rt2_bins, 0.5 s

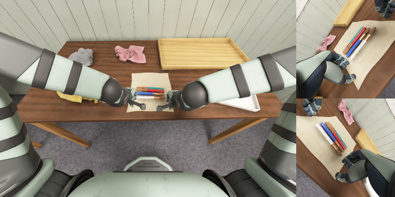R 410 -107 65, -1 0 -100, 100 3 -1, 31, tips 13 18 104, 18 62 105, 3 61 105, -10 63 103. L 426 76 64, 0 -1 -100, -99 12 0, 31, tips 13 -18 105, 17 -61 106, 3 -61 106, -11 -62 102. Base. Head 0 55. Camera 125 1 524, 57 0 -82, 0 -100 0

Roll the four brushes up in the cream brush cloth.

0 129 140 121 128 127 133 155 128 128 128 127 128 128 128 128 128 128 128 128 119 130 120 128 128 136 157 128 128 128 128 128 128 128 128 128 128 128 128 128 128 128 128 128
